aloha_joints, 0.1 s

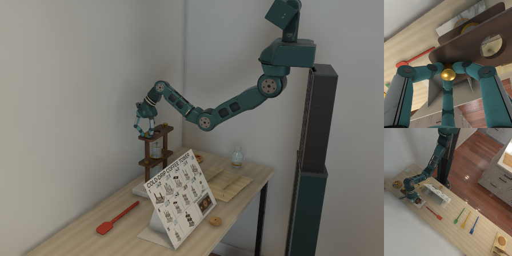R joints 15 47 77 18 -87 158, 643 -113 330, 0 1 -100, -97 -22 0, 18, tips 0 -17 149, 15 9 149, -15 9 150. Torso joints 756. Base. Camera 154 1765 1094, 13 -93 -35, -99 -15 3
[0.259, 0.822, 1.342, 0.309, -1.527, 2.749, 0.12, 0.000, -0.017, 0.149, 0.015, 0.009, 0.149, -0.015, 0.009, 0.150, 0.756, 0.000, 0.000, 0.000]

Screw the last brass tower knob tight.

[0.248, 0.817, 1.357, 0.248, -1.517, 2.819, 0.09, 0.000, -0.018, 0.149, 0.016, 0.009, 0.149, -0.016, 0.009, 0.150, 0.756, 0.000, 0.000, 0.000]
